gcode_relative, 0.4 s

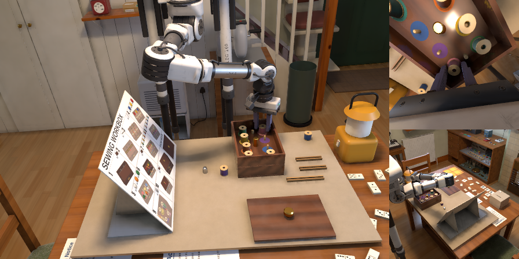R 492 251 103, 0 0 -100, -50 -86 0, 34. Base. Camera 1497 55 789, -83 -5 -56, 1 100 -9

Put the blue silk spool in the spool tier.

G91 G1 X0.0 Y0.0 Z11.5
